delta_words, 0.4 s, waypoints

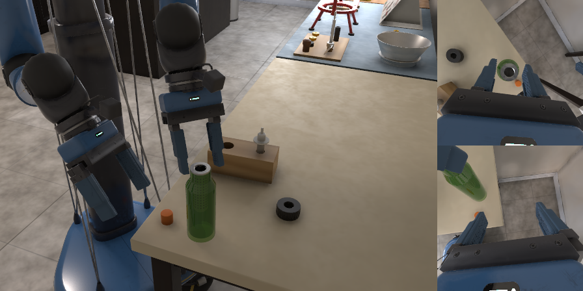R -148 441 537, 51 80 -32, -35 -14 -92, 94. L -23 400 576, 17 90 -39, -93 2 -37, 50. Base. Camera 1427, 1 54 84, 100 -2 0

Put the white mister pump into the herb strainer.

R right 0 L up 6 away 2 close 1 B500501500
